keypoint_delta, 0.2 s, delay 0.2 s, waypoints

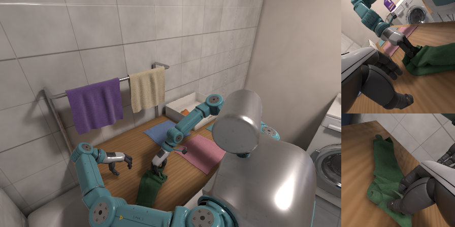R -73 735 611, -9 99 -6, -78 -11 -62, 4, tips 14 33 125, 21 51 126, 4 53 126. L -241 664 573, 17 98 10, -84 20 -50, 46, tips 15 -16 124, 21 -77 125, 4 -77 125. Base. Camera 762, -1 51 86, 100 1 0

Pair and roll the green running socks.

R504488503495500496502501502t501514496i499492497m500495497 L500500499t500500500i500499500m500500500 B500500500
